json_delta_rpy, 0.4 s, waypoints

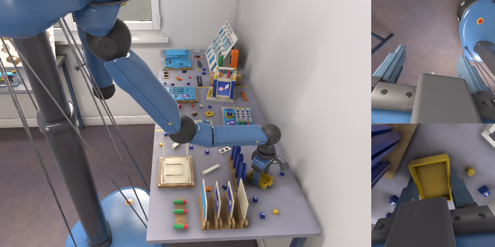R 558 -372 20, 0 0 -100, 92 38 0, 57. L 80 510 109, 0 0 -100, 0 -100 0, 94. Base. Camera -22 -918 846, 33 73 -60, 91 -41 0

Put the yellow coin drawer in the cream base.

{"right": {"position": {"x": 0.6, "y": 0.0, "z": 98.1}, "grip": 0.48}, "left": {"position": {"x": 0.0, "y": 0.0, "z": 95.6}}, "base": {"forward": 0.0, "left": 0.1, "turn_left": 0.0}}
